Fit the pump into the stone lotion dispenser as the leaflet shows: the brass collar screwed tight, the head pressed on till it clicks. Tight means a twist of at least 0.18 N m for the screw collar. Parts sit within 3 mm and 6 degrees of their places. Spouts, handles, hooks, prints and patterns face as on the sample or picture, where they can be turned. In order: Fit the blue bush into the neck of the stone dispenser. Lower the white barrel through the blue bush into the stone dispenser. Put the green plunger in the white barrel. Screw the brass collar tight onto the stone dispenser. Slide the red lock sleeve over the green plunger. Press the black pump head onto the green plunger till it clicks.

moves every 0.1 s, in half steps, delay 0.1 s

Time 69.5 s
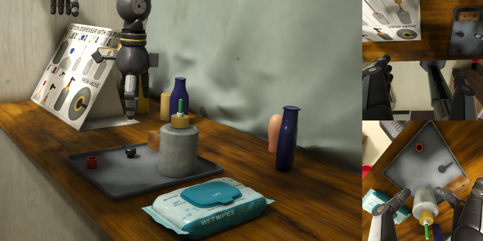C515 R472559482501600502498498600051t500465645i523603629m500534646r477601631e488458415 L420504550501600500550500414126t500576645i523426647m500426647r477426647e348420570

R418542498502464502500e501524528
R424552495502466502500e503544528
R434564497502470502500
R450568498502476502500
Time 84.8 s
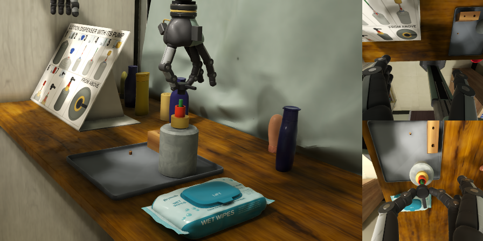C515 R502541482503600503578496562023t500479645i523579645m500519646r477577645e486449410 L420504550501600500550500414126t500576645i523426647m500426647r477426647e348420570

hold
hold
hold
R498510500498500498500t500518493m500473488r500501500
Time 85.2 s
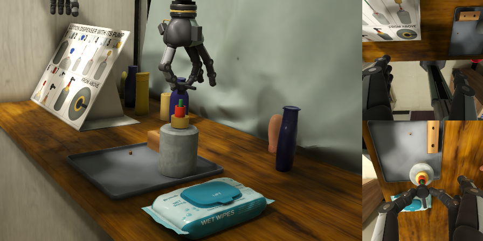C515 R502541482503600503578496562023t500479645i523579645m500519646r477577645e486449410 L420504550501600500550500414126t500576645i523426647m500426647r477426647e347420570

R498522502t500527487i500501499m500460477r500502499
R496526502t500531484i500501500m500456472
R496524500t500531484i500500501m500456472r500500501
R498522498t500531484i500499501m500455471r500499501
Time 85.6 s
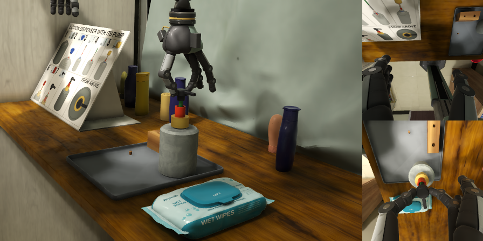C515 R502546483504600502578496562022t500480644i523580644m500519646r477579644e487451412 L420504551501600500550500414126t500576645i523426647m500426647r477426647e348420570

R498522496
R498518494i500500499
hold
Ri500499500
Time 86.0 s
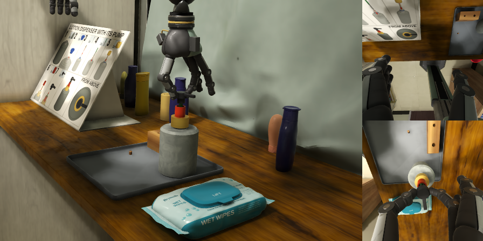C515 R502547483504600502578495562021t500480643i523578645m500519646r477578645e487452412 L419504550501600500550500414126t500576645i523426647m500426647r477426647e348420570

hold
hold
R498518496
R498520494
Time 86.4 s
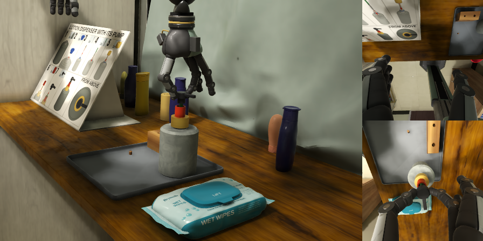C515 R502547483504600502578495562021t500481643i523577645m500519646r477578645e487452412 L419504550501600500550500414126t500576645i523426647m500426647r477426647e348420570

R498522494
R498520494
R498518494
hold
hold
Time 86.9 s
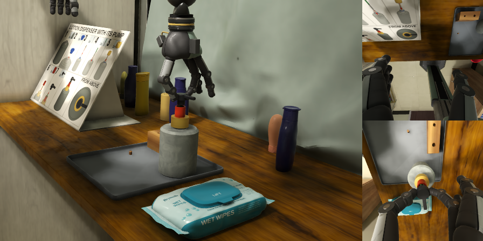C515 R502548483504600502578495562021t500481643i523577645m500519646r477578645e487453412 L419504550501600500550500414126t500576645i523426647m500426647r477426647e348420570

R500506496t500516494m500474489
R500498498t500499500m500499500
R500498498m500499500
Rm500499500
Rt500500499m500500499
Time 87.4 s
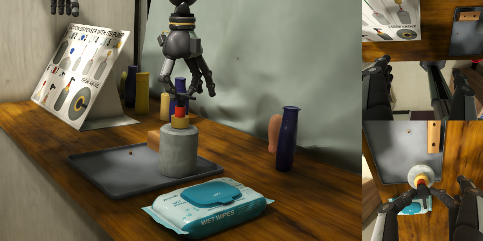C515 R502548483504600502578496562025t500478644i523577645m500521646r477578645e487453413 L420504551501600500550500414126t500576645i523426647m500426647r477426647e348420570

Rm500501500
Rt500496500i500502499m500504500r500502499
Rt500490501i500512494m500509500r500513493
Rt500486501i500517491m500513500r500518489
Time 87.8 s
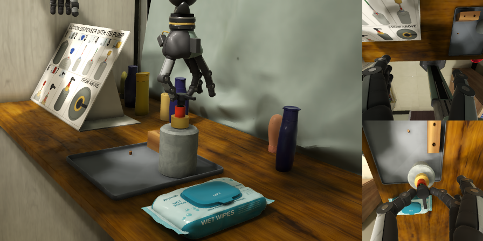C515 R502548483504600502578496562028t500477643i523578645m500523646r477578645e487453413 L420504550501600500550500414126t500576645i523426647m500426647r477426647e347420570

R498492498t500486501i500516490m500512500r500517489
R498478498i500512491r500512491e496486502
R498462498i500509493r500508494e492474502
R498444498i500506495r500505496e490468502
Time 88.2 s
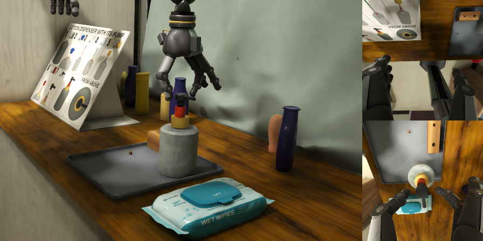C515 R502546483504600502578496562055t500463644i523596635m500536646r477597634e487451412 L420504550501600500550500414126t500576645i523426647m500426647r477426647e348420570

R498438498i500503497e484458503
R498448498r500501499e482456507
R498464498i500502499
hold
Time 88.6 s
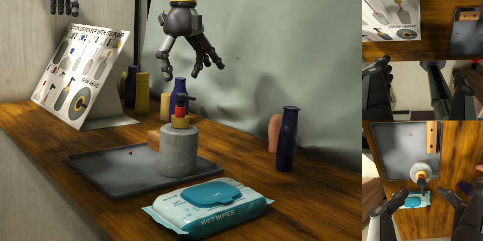C515 R502534483504600502578496562058t500461645i523601630m500537646r477602630e484443412 L420504550501600500550500414126t500576645i523426647m500426647r477426647e348420570

R500496498r500502498
Rr500502498
hold
hold
